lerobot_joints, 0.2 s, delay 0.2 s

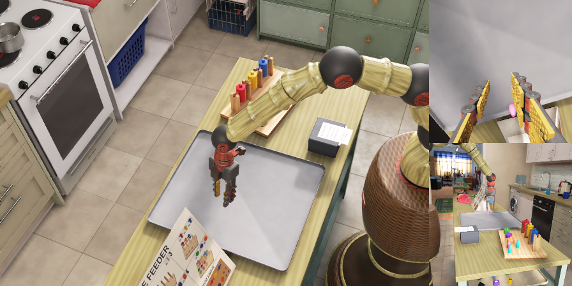R joints -2 28 32 76 8 39 -55, 692 53 106, 7 10 -99, -77 63 0, 38. Torso joints 249. Base. Camera 557 1012 1580, 9 -63 -77, -100 -6 -7
{"j1.pos": -2.3, "j2.pos": 27.9, "j3.pos": 31.9, "j4.pos": 76.1, "j5.pos": 8.4, "j6.pos": 39.5, "j7.pos": -54.8, "grip.pos": 29, "t1.pos": 248.5, "forward.pos": 0.0, "left.pos": 0.0, "turn_left.pos": 0.0}

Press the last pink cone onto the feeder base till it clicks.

{"j1.pos": -9.0, "j2.pos": 35.5, "j3.pos": 28.9, "j4.pos": 67.8, "j5.pos": 9.6, "j6.pos": 41.8, "j7.pos": -54.7, "grip.pos": 29, "t1.pos": 248.5, "forward.pos": -0.1, "left.pos": -0.2, "turn_left.pos": 0.0}
